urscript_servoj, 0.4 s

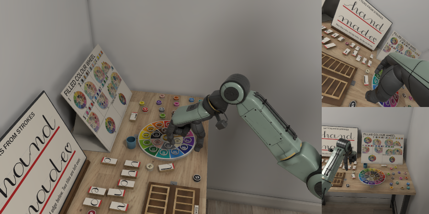R joints 23 -1 128 8 -90 -11, 508 -131 164, 1 0 -100, 99 -17 1, 43, tips 20 11 149, 19 94 150, 8 53 90, -13 48 80. Torso joints 712. Base. Camera 475 568 815, 13 -80 -59, -99 -17 2
servoj([0.4083, -0.0164, 2.2255, 0.1477, -1.5674, -0.1894])
rq_move(160)
set_thumb([0.020, 0.011, 0.149])
set_index([0.019, 0.094, 0.150])
set_middle([0.008, 0.053, 0.090])
set_ring([-0.013, 0.048, 0.080])
set_torso([0.712])
set_base([0.000, 0.000, 0.0000])

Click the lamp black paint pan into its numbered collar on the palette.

servoj([0.4786, -0.2182, 2.1600, 0.1624, -1.3106, -0.2564])
rq_move(204)
set_thumb([0.020, 0.028, 0.149])
set_index([0.020, 0.084, 0.150])
set_middle([0.008, 0.053, 0.089])
set_base([0.000, 0.000, -0.0003])
